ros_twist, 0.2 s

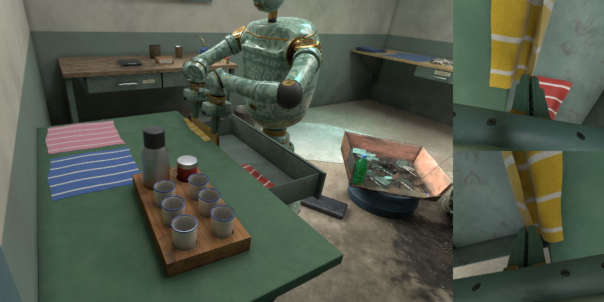R 456 -24 825, 5 1 -100, 100 0 5, 2. L 453 163 823, 3 0 -100, -100 -1 -3, 2. Base. Camera 976 1137 1297, -46 -76 -45, -87 49 6

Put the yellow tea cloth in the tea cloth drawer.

right_twist: {linear: {x: -0.017, y: -0.002, z: -0.086}, angular: {x: 0.01, y: -0.14, z: 0.00}}
right_gripper: {position: 0.000}
left_twist: {linear: {x: -0.016, y: -0.004, z: -0.086}, angular: {x: 0.01, y: -0.14, z: 0.00}}
left_gripper: {position: 0.002}
cmd_vel: {linear: {x: 0.000, y: 0.000}, angular: {z: 0.00}}
